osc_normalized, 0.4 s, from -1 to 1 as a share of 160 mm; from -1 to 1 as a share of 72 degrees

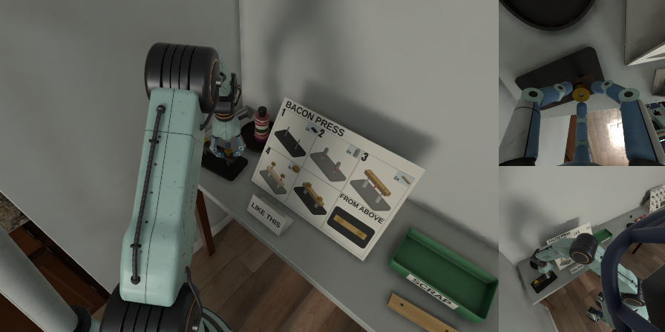R 526 178 84, 0 0 -100, -87 -50 0, 34, tips 0 -25 147, 22 12 146, -22 12 146. Base. Camera -71 -189 811, 59 29 -76, 43 -90 -1

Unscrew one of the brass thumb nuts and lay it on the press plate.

[0.000, 0.000, 0.000, 0.000, 0.000, 0.016, 0.68, 0.000, 0.022, 0.001, -0.044, -0.026, 0.000, 0.039, -0.022, 0.000, 0.000, 0.000, 0.000]
